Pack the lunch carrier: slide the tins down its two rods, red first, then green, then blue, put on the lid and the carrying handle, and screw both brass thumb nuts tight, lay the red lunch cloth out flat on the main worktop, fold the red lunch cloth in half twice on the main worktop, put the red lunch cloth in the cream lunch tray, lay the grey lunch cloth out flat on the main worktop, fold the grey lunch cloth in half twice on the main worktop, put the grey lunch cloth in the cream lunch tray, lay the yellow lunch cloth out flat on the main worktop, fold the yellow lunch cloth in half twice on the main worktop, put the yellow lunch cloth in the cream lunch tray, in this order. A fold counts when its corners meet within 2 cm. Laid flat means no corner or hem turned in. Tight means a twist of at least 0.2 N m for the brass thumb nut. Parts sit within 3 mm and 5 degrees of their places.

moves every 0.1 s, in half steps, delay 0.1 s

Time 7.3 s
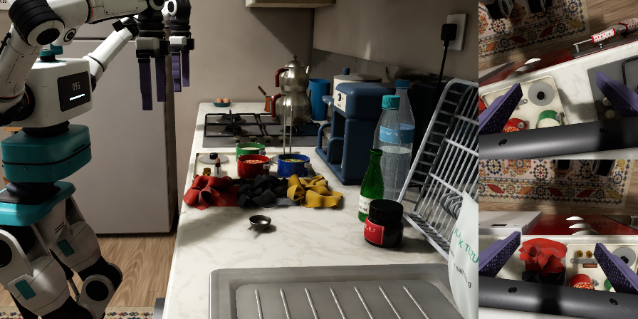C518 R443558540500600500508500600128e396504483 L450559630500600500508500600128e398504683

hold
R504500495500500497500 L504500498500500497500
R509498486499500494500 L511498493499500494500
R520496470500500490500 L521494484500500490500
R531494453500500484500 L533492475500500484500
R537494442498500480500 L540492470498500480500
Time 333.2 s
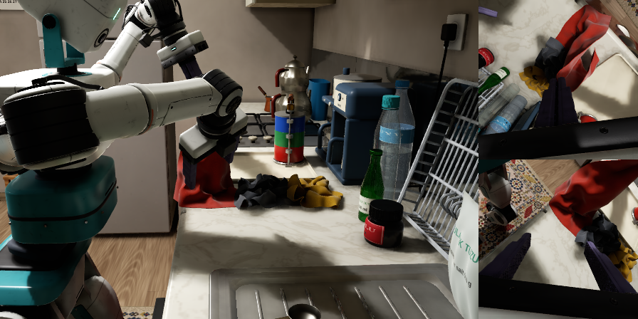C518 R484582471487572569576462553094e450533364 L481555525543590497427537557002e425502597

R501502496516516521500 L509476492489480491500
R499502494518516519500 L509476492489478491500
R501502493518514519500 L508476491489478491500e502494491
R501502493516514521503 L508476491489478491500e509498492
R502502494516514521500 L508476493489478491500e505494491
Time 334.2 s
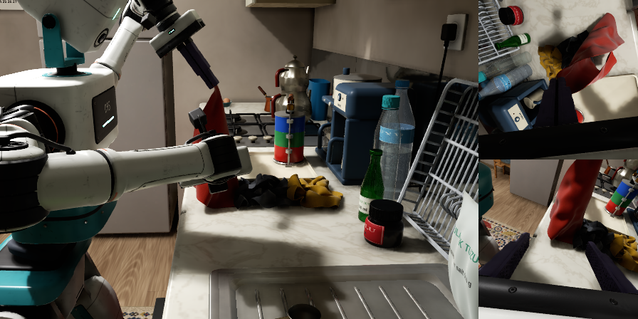C518 R484583468488540591597486519098e439547355 L485542520559581500420558515002e425498592

R502502491516514518500 L506476492489480491500
R502502491515512517503 L505478494491482492500
R501500496511510514500 L507484495492486494500
R501500498508506509500 L505490497495490496500
hold
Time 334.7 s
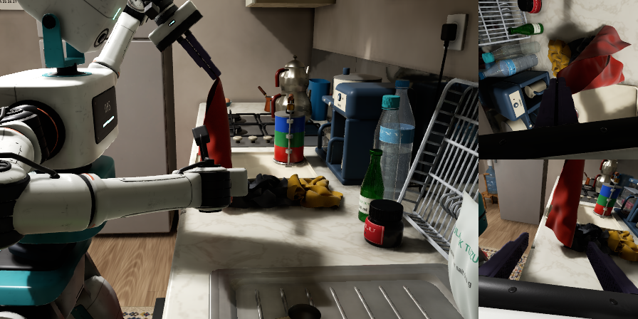C518 R485584466494527596600499507101e434552352 L487536519564577503423564497002e423494588

R501500498
L500500500498500499500
hold
hold
hold
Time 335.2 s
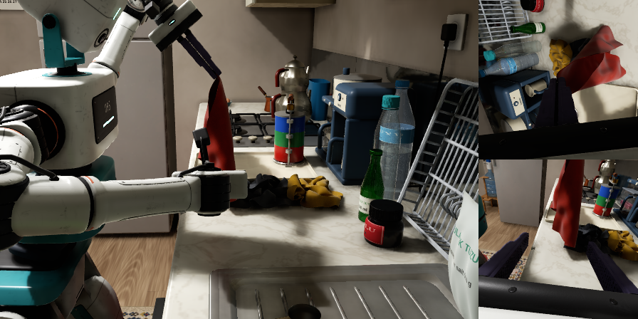C518 R485584466494526596600500507101e434552352 L487536519564577503424564495002e423493588

hold
hold
hold
hold
hold
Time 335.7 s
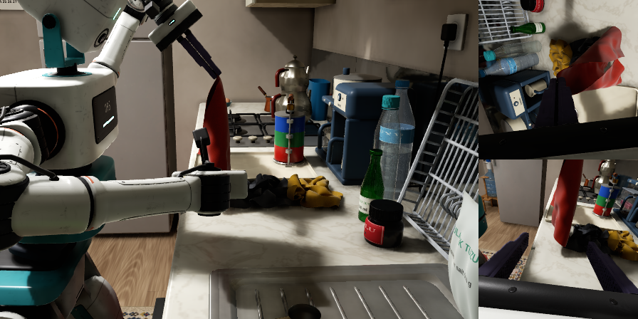C518 R485584466494526596600500507101e434552352 L487536519564577503424564495002e423493588

hold
hold
hold
hold
hold
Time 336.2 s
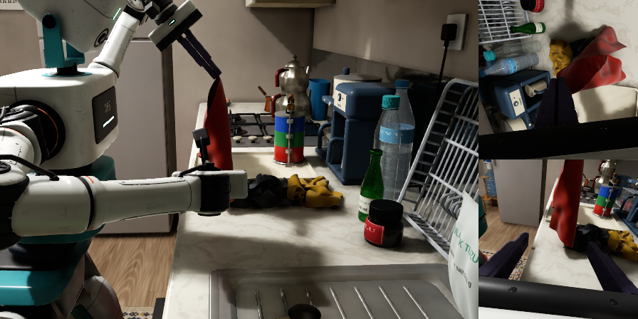C518 R485584466494526596600500507101e434552352 L487536519564577503424564495002e423493588

hold
hold
hold
hold
hold
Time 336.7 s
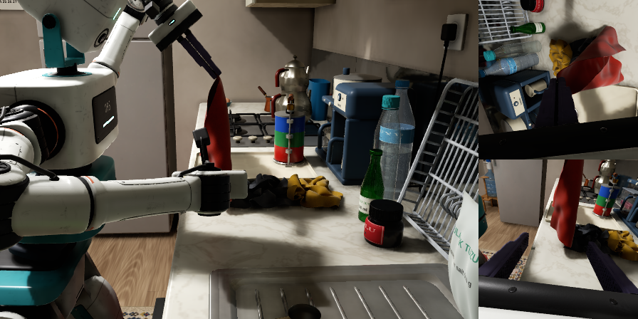C518 R485584466494526596600500507101e434552352 L487536519564577503424564495002e423493588

hold
hold
hold
hold
hold
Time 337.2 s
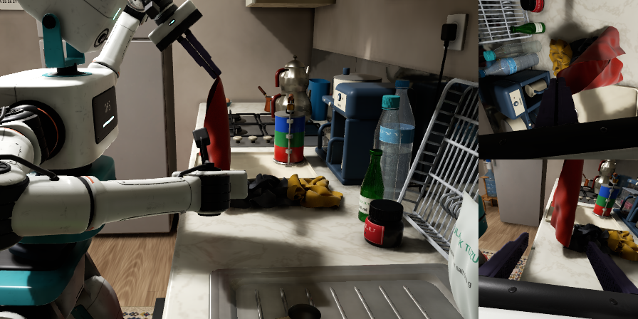C518 R485584466494526596600500507101e434552352 L487536519564577503424564495002e423493588

hold
hold
hold
hold
hold
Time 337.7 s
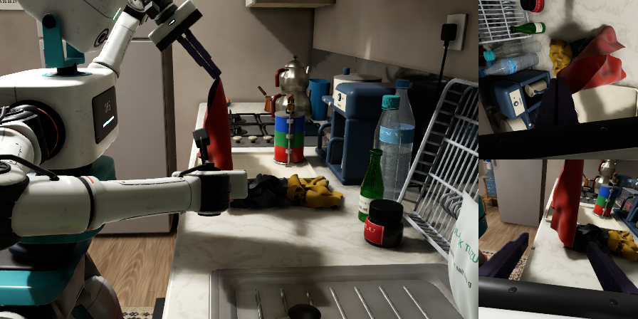C518 R485584466494526596600500507101e434552352 L487536519564577503424564495002e423493588

hold
hold
hold
hold
hold
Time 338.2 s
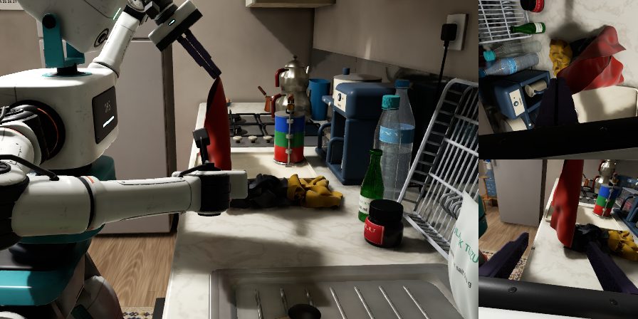C518 R485584466494526596600500507101e434552352 L487536519564577503424564495002e423493588

hold
hold
hold
hold
hold
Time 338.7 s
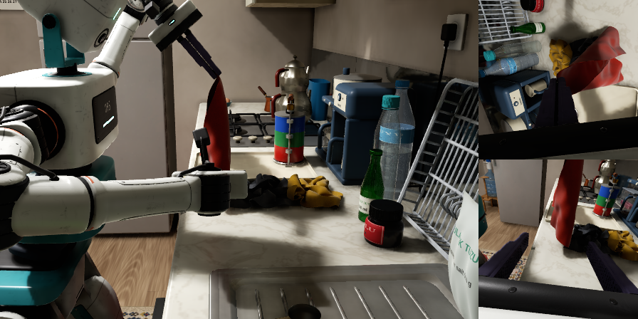C518 R485584466494526596600500507101e434552352 L487536519564577503424564495002e423493588

hold
hold
hold
hold
hold
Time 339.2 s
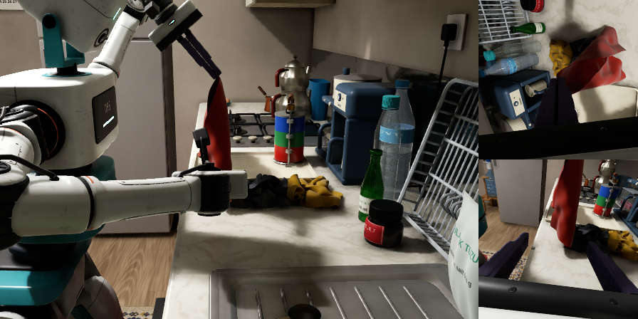C518 R485584466494526596600500507101e434552352 L487536519564577503424564495002e423493588

hold
hold
hold
hold
hold
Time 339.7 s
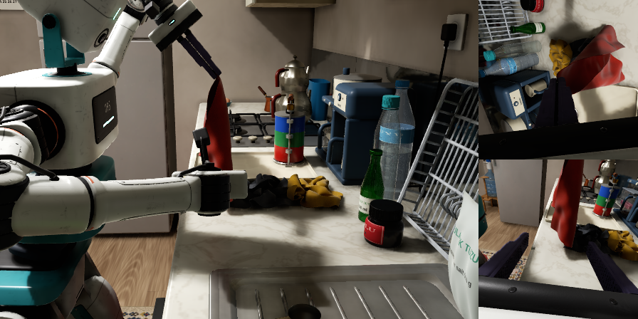C518 R485584466494526596600500507101e434552352 L487536519564577503424564495002e423493588

hold
hold
hold
hold
hold
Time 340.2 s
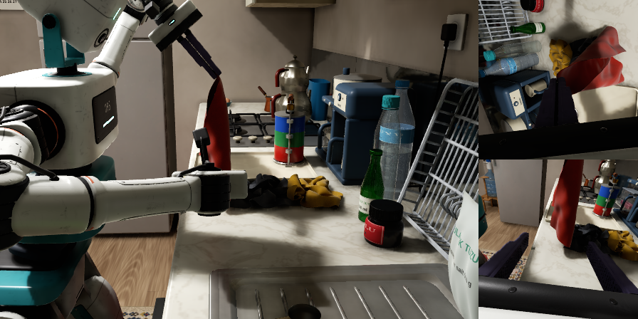C518 R485584466494526596600500507101e434552352 L487536519564577503424564495002e423493588

hold
hold
hold
hold
hold
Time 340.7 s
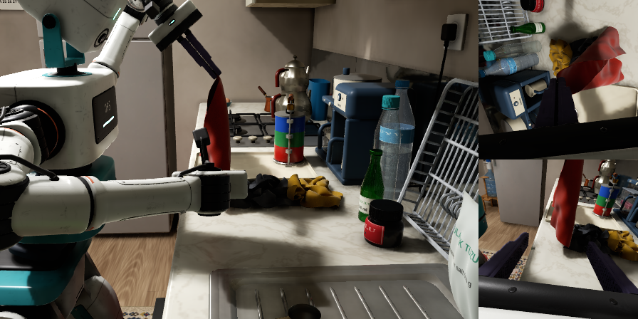C518 R485584466494526596600500507101e434552352 L487536519564577503424564495002e423493588

hold
hold
hold
hold
hold
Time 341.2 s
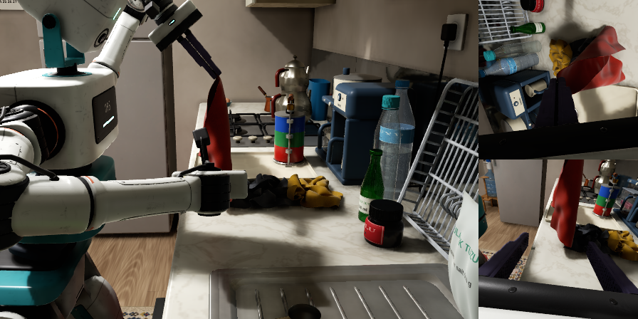C518 R485584466494526596600500507101e434552352 L487536519564577503424564495002e423493588

hold
hold
hold
R499500502496504502500 L501498498
R499500502493508502496 L501494496500498500500
R499498504489514504500 L503488493
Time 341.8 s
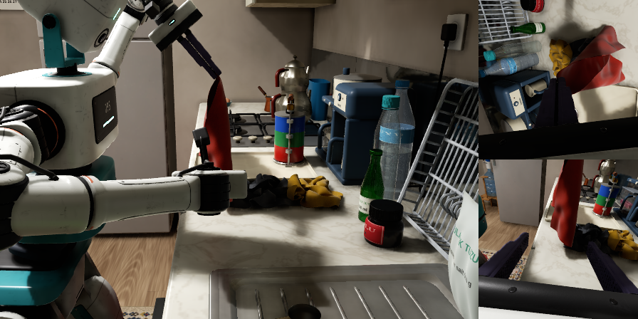C518 R485584466495527596600501506101e433552352 L487536518564577503424564495002e423493588

R498498506484518507493 L507484488500496500500
R497498507481520508500 L509484486
R498500506478522508500 L509484486501496498500
R498500506478522508497 L506482487
R495498506480522509494 L506482487500496500500
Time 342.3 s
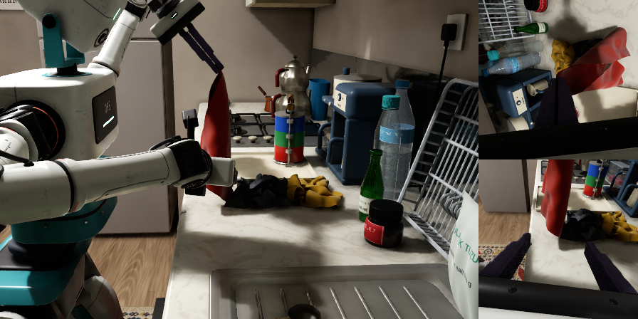C518 R484583467509542590599506488094e429549351 L489532515564577506424564493002e424491583

R495498506481524508500 L509482486
R496498505480524509497 L509484486498496499500e498488477
R496498505480522509500e517460511 L509484486498496499500
R496500505480522509497 L509480486500496500500
R497498503480524509500 L509482486500496500500
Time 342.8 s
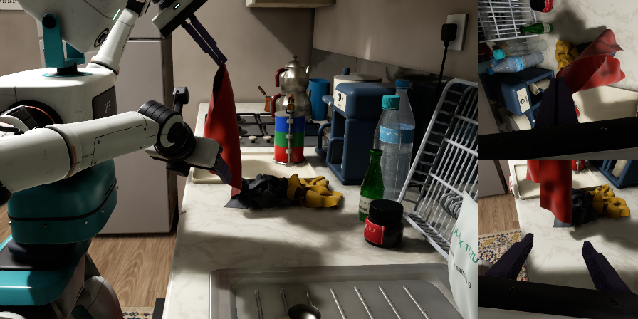C518 R483583469523559577594509466085e430542352 L491527512564577508424564490002e425488577

R496498502480524509497 L509484486
R495498503479522506500 L510488488500496497500
R495498503479522506497 L516492487500494497500
R493496502480524509500 L520496488500492500500
R493496502480524509497 L520498488500492500500
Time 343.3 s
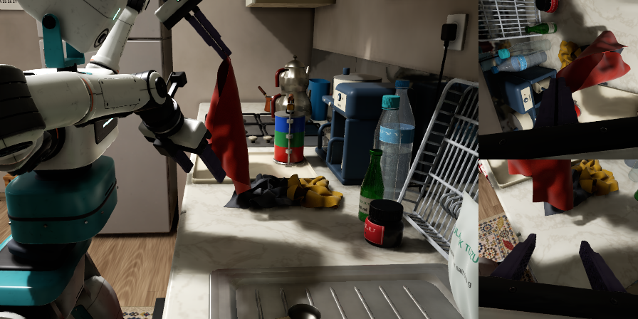C518 R482582470533575558583506445076e438527359 L494523508564576511425565487002e427486571

R493498502481524508500e520426558 L519498490500492500500
R493498502481522508497 L519498490500492500500
R495496503481522508500 L520498488498494499500
R498496506483524505500 L520498488498494499500
R503496513493526497500 L520498488500492500500
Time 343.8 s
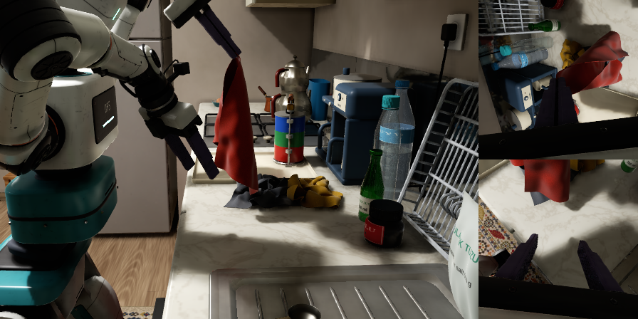C518 R480581470537586534569499427070e443508375 L499523505562577515426564482002e430485563

R508496519502526488497 L520498488501492498500
R512496520506526487500 L519498487501492498500
R512498520506526487500 L520498488498492499500
R514496521505528484500 L520498488498494499500
R512496520505528484496 L519498490500494500500
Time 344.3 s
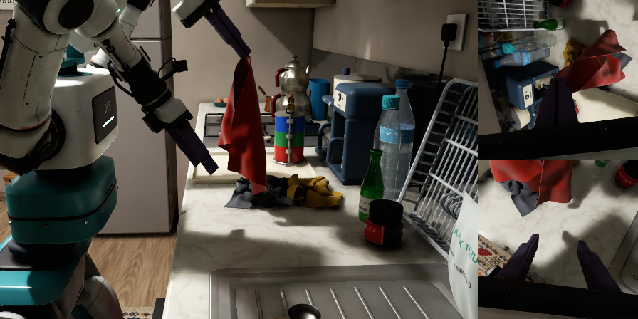C518 R483580475551583523548494412067e444495391 L505522501561577520427564476002e433485555

R511496522506528487500 L519498490500492500500
R512496520506528487500 L520498488500492500500
R512496520504528485500e512486574 L520498488501492498500
R510494519504526485496e520498570 L519498487500492497500
R510496519507526485500e510498573 L519498487498494499500
